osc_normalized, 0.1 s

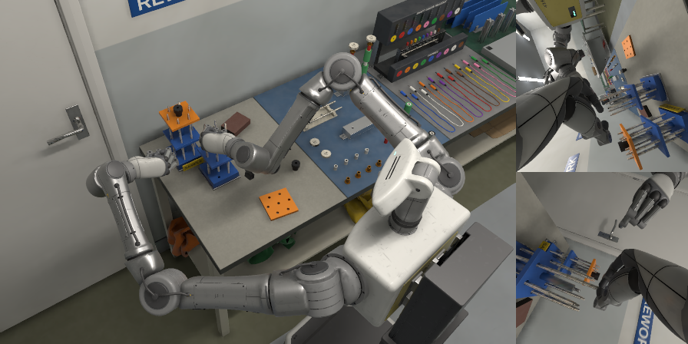R 699 68 267, 73 -59 -34, 63 78 0, 0, tips 18 43 123, 19 59 124, 7 48 68, -11 46 61. L 733 240 260, 62 -71 -34, 75 66 -1, 8, tips 17 -33 122, 18 -69 124, 7 -46 80, -11 -43 71. Base. Camera -166 670 1362, 46 -42 -78, -67 -75 1

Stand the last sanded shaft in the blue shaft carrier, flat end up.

[0.000, 0.000, -0.057, 0.000, 0.000, 0.000, 1.00, 0.000, 0.000, 0.000, 0.000, 0.000, 0.000, 0.000, 0.000, 0.000, 0.000, 0.000, 0.000, 0.000, 0.000, 0.000, 0.000, 0.000, 0.000, 0.84, 0.000, 0.000, 0.000, 0.000, 0.000, 0.000, 0.000, 0.000, 0.000, 0.000, 0.000, 0.000, 0.000, 0.000, 0.000]
